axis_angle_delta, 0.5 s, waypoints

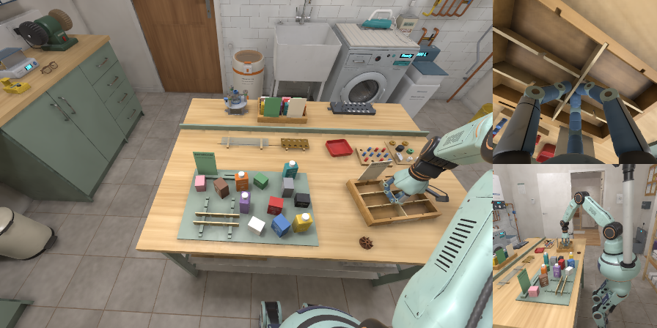R 428 -318 36, 1 -6 -100, -18 98 -6, 6, tips 0 -15 146, 7 6 145, -8 6 145. Base. Camera 47 214 683, 62 3 -78, 5 -100 0

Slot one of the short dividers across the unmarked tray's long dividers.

position: -0.1 0.3 2.1; rotation: -0.18 0.23 -0.96 0.2; gripper: 1.0; thumb: 0.0 0.1 0.0; index: 0.4 0.1 0.1; middle: -0.3 0.1 0.0
base: 0.0 0.0 0.0
